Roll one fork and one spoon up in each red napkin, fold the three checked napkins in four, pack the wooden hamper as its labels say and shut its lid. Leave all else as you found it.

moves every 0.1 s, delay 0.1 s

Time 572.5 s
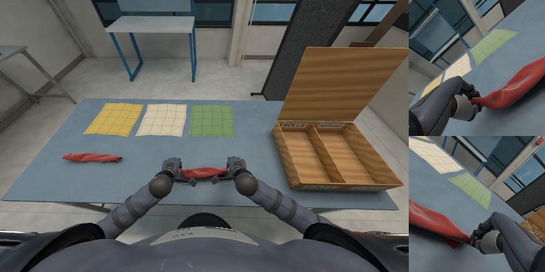C555 R536660314500600510502490600000t515540625i522551626m504550626r487547621l472549609e603620240 L473659313500600510498510401000t515457622i521443625m504445624r488447622l472446609e409623233 E500554

R500484515 L500485520m500501500r500501500
R500486515 L500487519l501501500
R501489512 L500491515m500502499
R501494507 L500495508t501493497i499508497r500501499
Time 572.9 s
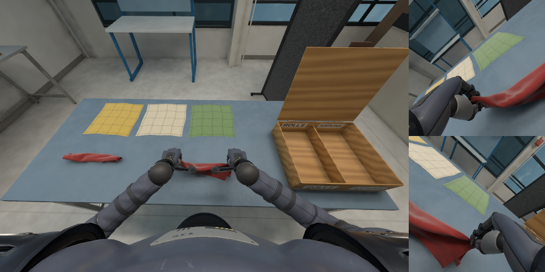C555 R536652321500600510502490600000t515540625i522551626m504550626r487547621l472549609e602620246 L473652322500600510498510400000t515457623i522443625m504446625r488449622l472447609e411624241 E500554

hold
hold
hold
L500500500
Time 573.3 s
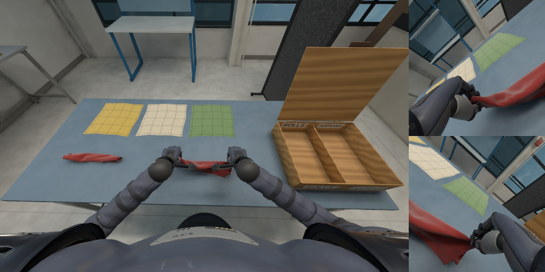C555 R536651322500600510502490600000t515540625i522551626m504550626r487547621l472549609e601620248 L473651323500600510498510401000t515457622i521444625m504446624r488449621l473447609e412624243 E500554

hold
hold
hold
hold
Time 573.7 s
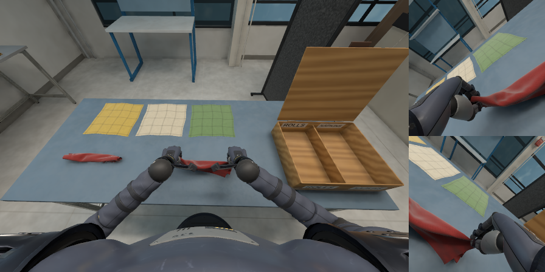C555 R536651322500600510502490600000t515540625i522551626m504550626r487547621l472549609e601620248 L473651323500600510498510401000t515457622i521444625m504446624r488449621l473447609e412624243 E500554

hold
hold
hold
hold
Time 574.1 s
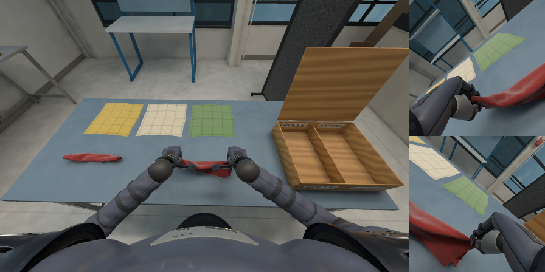C555 R536651322500600510502490600000t515540625i522551626m504550626r487547621l472549609e601620248 L473651323500600510498510401000t515457622i521444625m504446624r488449621l473447609e412624243 E500554

hold
hold
hold
hold
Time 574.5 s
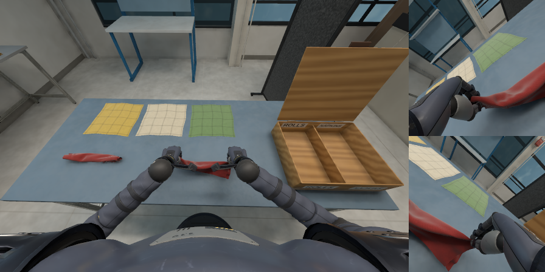C555 R536651322500600510502490600000t515540625i522551626m504550626r487547621l472549609e601620248 L473651323500600510498510401000t515457622i521444625m504446624r488449621l473447609e412624243 E500554

hold
hold
hold
hold
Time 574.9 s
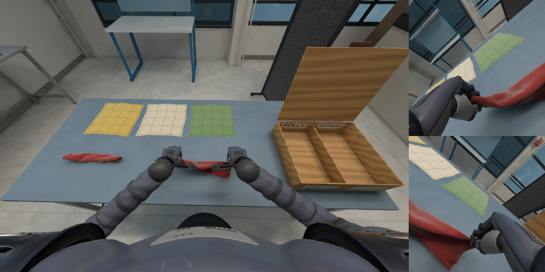C555 R536651322500600510502490600000t515540625i522551626m504550626r487547621l472549609e602620248 L473651323500600510498510401000t515457622i521444625m504446624r488449621l473447609e412624243 E500554

hold
hold
R500506503 L500506503
R500513506 L500512507
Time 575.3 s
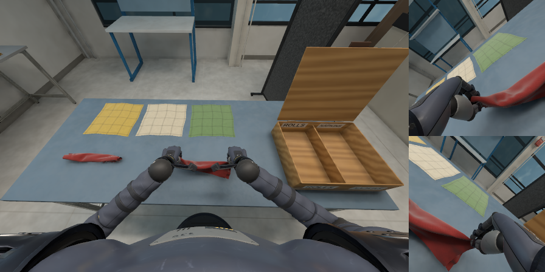C555 R536652322500600510502490600000t515540625i522551626m504550626r487547621l472549609e601620248 L473652324500600510498510401000t515457622i521444625m504446624r488449621l473447609e412624243 E500554

R500517509 L500517510
R500519512 L500519512
R500520515 L500520514
R500520517 L500520517
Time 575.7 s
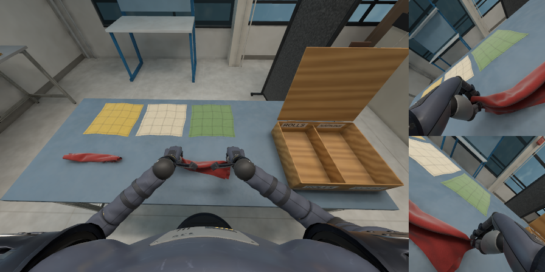C555 R536658326500600509502491600000t515540625i522551626m504550626r487547621l472549609e600621248 L473658327500600510498510400000t515457622i521444625m504446624r488449621l473447609e413625244 E500554

R500520519 L500520519
R500519522e494501512 L500519521
R500516523e494500515 L501516523499500500500
R500514523498500500500 L500514524498500500500
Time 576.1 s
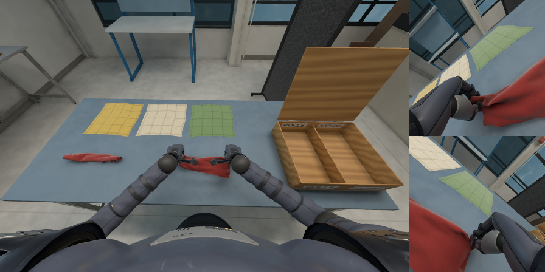C555 R536668336500600509502491600000t515540625i522551626m504550626r487547621l472549609e597622252 L473668337500600509498509400000t515457622i521444625m504446624r488449621l473447609e416626248 E500554

R500511523496500500500 L500511524497500500500e506498523
R501508523495500500500 L500508523495500500500
R501505521495500500500 L500506520495500500500
R500504517496500501500 L500504517496500500500
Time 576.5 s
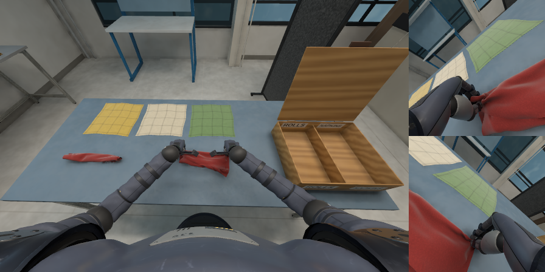C555 R536672344500600504502496600000t515540625i522551626m504550626r487547621l472549609e594621260 L474672345500600504498504400000t515457622i521444625m504446624r488449621l473447609e419625258 E500554

R500502510 L500502509497500500500
R500500503499500500500 L500500503499500500500
hold
hold
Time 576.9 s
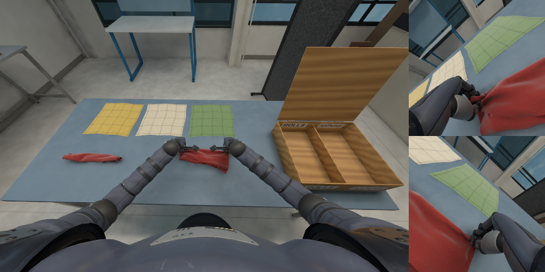C555 R536673349500600500502500600000t515540625i522551626m504550626r487547621l472549609e591621265 L474673350500600500498500400000t515457622i521444625m504446624r488449621l473447609e421624263 E500554

hold
hold
hold
R500500499t501513495i498493497m500497498r500502501l500502500 Lt501495498i499505498m500499500r500498501l499499501
Rt501502498i499502500m500505499r500509501l499507500 Lt500504500i500499499m500494501r499492501l499493501
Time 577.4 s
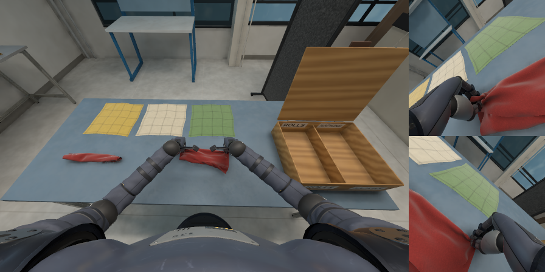C555 R536673349500600500502500600000t515540625i522551626m504550626r487547621l472549609e591621265 L474673350500600500498500400000t515457622i521444625m504446624r488449621l473447609e422624263 E500554

Rt500491499i499511500m500512499r499516501l499513501 Lt500512502i500493500m500490501r500489500l500489500
Rt501488500i500516501m500513500r500513500l500514500 Lt500515502i500491500m500490501
Rt500488500i500512499m500511500r501508499 Lr500492500l500493500
Rt500494500i500505499r501505499l501507499 Ll500495500
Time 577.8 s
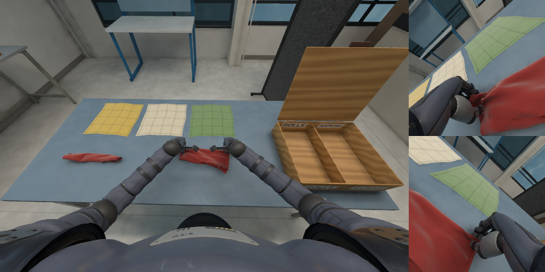C555 R536673348500600500502500600006t515536624i521557626m504558625r487559622l471559610e591621265 L474673350500600500498500400010t515464623i521440625m504439625r488441621l472439609e422624263 E500554

Rm500502500
Rr500503500 Lm500499500r500498500l500498500
R500499500t500492500i500508500m500508500r500509500l500509500 L500498500t500508500i500492500m500492500r500491500l500491500
R500497500t500496500i500505500m500505500r500505500l500504500 L500497500t500505500i500495500m500495500r500495500l500495500
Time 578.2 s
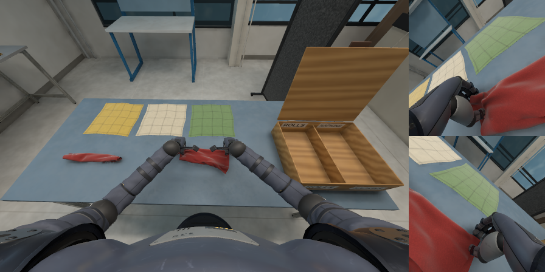C555 R536673348500600500502500600023t515528624i521566625m504566625r488566621l473568609e591621265 L474673350500600500498500400023t515472624i521434625m504434625r487434622l472432609e422624263 E500554

R500492500t500492500i500507500m500508500r500507500l500507500 L500494500t500507500i500493500m500493500r500493500l500493500
R500485500t500499500i500501500m500501500r500501500l500501500 L500491500t500501500i500499500m500499500r500499500l500499500
R500482500t500496500i500504500m500504500r500504500l500504500 L500488500t500504500i500496500m500496500r500496500l500496500
R500482499501500500500t500497500l500503500 L500486500
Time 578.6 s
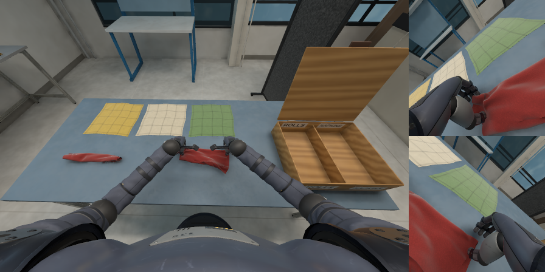C555 R536671348500600500502500600037t515521624i521573625m504573625r488573621l472575609e592620265 L474671350500600500498500400037t515479624i521427625m504427625r487427622l472425609e421624263 E500554

R501485493502500500500 L499486499501500500500
R502487486502500500500 L498486498502500500500
R503489479503500500500 L496487495502500500500
R504491473503500500500e515498482 L494488493503500500500
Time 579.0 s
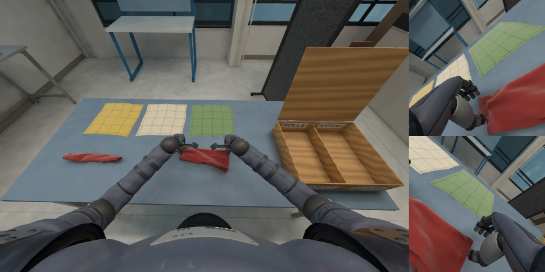C555 R537663346500600503502497600043t515518624i521576625m504576625r488576621l472578609e595620263 L473665349500600502498502400042t515482624i521424625m504424625r487424622l472422609e420624263 E500554

R504495471502500500500 L493490492504500500500
R504497473502500500500 L493493492503500500500
R502499480 L495495494502500500500
hold
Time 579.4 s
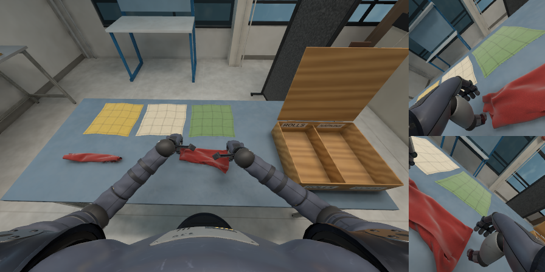C555 R538660336500600506502494600043t515518624i521576625m504576625r488576621l472578609e600620255 L471661347500600506498506400043t515482624i521424625m504424625r487424622l472422609e416623259 E500554

hold
R500501501
hold
hold
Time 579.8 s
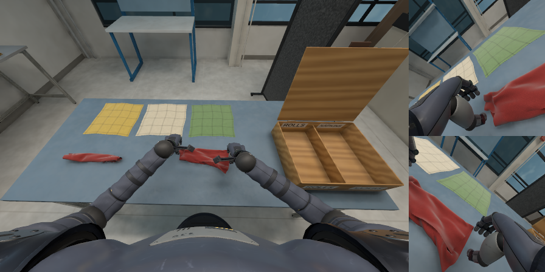C555 R538660332500600507502493600043t515518624i521576625m504576625r488576621l472578609e601619253 L470660346500600507498507400043t515482624i521424625m504424625r487424622l472422609e415623258 E500554

R494502497i500499500m500499500 L503503499499500500500t500498500r500501500l500501500
R488505496499500500500t500501500i500500501m500499500r500499500l500499500 L506507499i500502500m500502500r500502500l500502500
R484509495498500500500t501506500i500498500 L507510498498500500500t500495500m500501500
R483510496497500500500t500501500i500499500 L507512498498500500500t500499500i500502500m500502500r500502500
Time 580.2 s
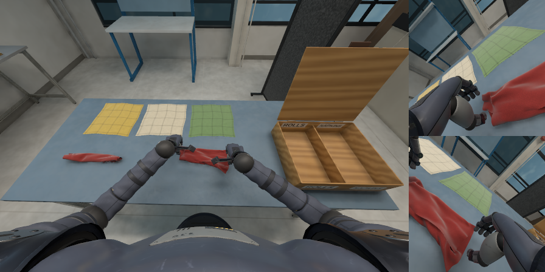C555 R536661331500600506502494600043t515518624i521576625m504575625r488576621l472578609e599621253 L471661346500600506498506400041t515480624i521425625m504425625r487425622l472423609e416624259 E500554

R485513496497500500500 L506513499498500500500t500497500
R488514496498500500500 L504514499498500500500t500501500i500501500
R493516497498500500500 L502514500498500500500
R497516499 L501514500
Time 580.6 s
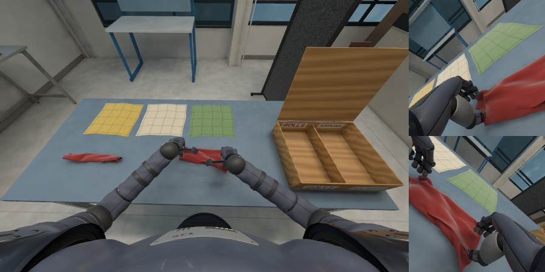C555 R530667329500600502502498600041t515519624i521575625m504575625r488575621l472577609e593623254 L474667345500600503498503400036t515478624i521427625m504427625r487427622l472424609e419625259 E500554

R500515500 L500512500
R501513500 L500510499
R500507500
L500502500
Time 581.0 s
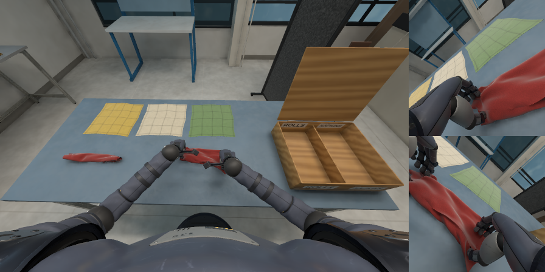C555 R529673329500600501502499600041t515519624i521575625m504575625r488575621l472577609e592624253 L474672345500600502498502400037t515479624i521427625m504427625r487427622l472424609e420625258 E500554

hold
L500500500
hold
Rt500502500i500499500r500494500l500494500 Lt500499500r500505500l501506500
R500500501t500506499i500496499m500498499 L500500501t501494499i500502500m500502500
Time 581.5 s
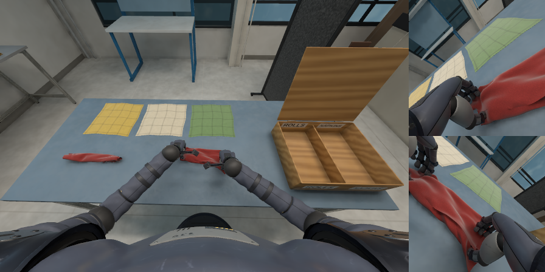C555 R529674329500600501502499600041t515519624i521575625m504575625r488575621l472577609e592624252 L474673345500600502498502400037t515479624i521427625m504427625r487427622l472424609e420625258 E500554

R500500502t501511498i500494499m500497499 Lt501490498i500504499m500503499
Rt501511498i500494499m500497499r500498500l500498500 L500500502t501489498i500505499m500503499r500502500
R500500502t500499501i500499501m500498501 Li500504500m500503500r500502500l500502500
Rt499497502i500499501m500497501 L500499501501500500500t500495499i500503500r500502500
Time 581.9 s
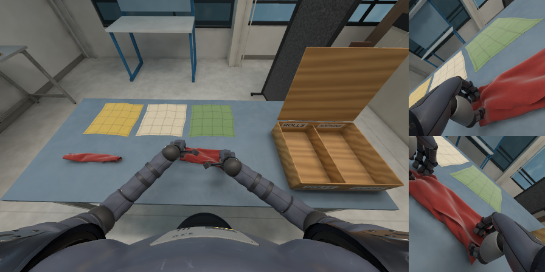C555 R529674330500600501502499600025t516530623i521568624m504572624r488569621l472571609e591624253 L474673346500600502498502400023t516469622i521432624m504430624r487432622l473430609e421625258 E500554

R500500501t499499502i500497501m500497501r500497500l500497500 L500499501i500503500m500503500r500503500l500503500
R500500501m500495500 L500500501t500497500i500503500m500503500r500503500l500503500
R500500502t500504500i500495500m500495500r500496500l500496500 L500500502i500503500
Rm500495500 Lt500497500i500503500m500503500r500502500l500502500
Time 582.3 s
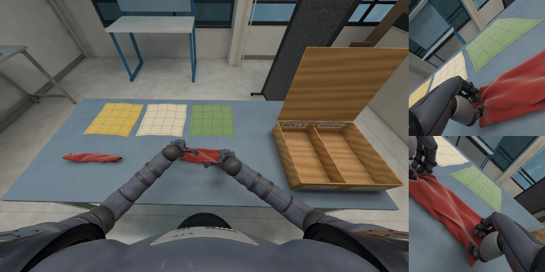C555 R529674330500600501502499600024t515528625i521566626m504568625r488566621l472568609e591624253 L474673346500600503498503400015t516465622i521435624m504433625r487435622l473433609e421625258 E500554

R500500502t500504500i500496500m500495500r500496500l501496500 L500500501t500497500i500503500r500503500l500503500
Rt500503499i500498499m500499500r500494500l501494500e502498504 L500500501501500500500t500497499i500503499m500503499r500503500l500503500
R500499501t501508498i500495499m500499499r500494500l500494500 L500500501t500497499i500503499m500503499r500503500l500503500
R501500501t500502500i500499500m500499500r500495500l500495500 L500500501
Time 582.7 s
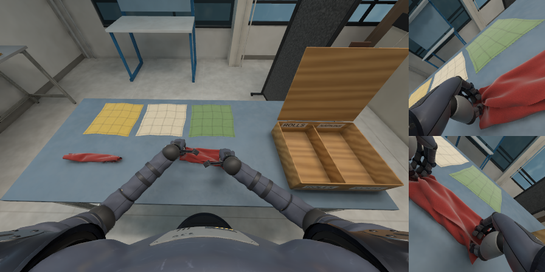C555 R529674331500600501502499600015t515532624i521561625m504563625r488560621l473562609e591624254 L474673347500600504498504400008t516461621i521439624m504436624r487439622l473437609e421625259 E500554

R500500501t500504499i500498500m500498500 L500500502i500501500
R500500502t499500501i500498501r500499500l500499500
Rt500503500i500496500m500495500r500495500l500495500 L500500501r500501500l500501500
R500500502i500495500 L500500501t500499500i500501500
